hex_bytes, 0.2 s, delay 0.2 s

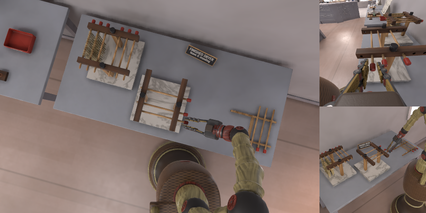R 153 1167 -1, -76 61 21, 27 0 96, 28. Base. Camera 1412, 0 100 7, 100 0 0

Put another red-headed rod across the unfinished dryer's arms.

7938036EB7EE7F9817CA7800800800
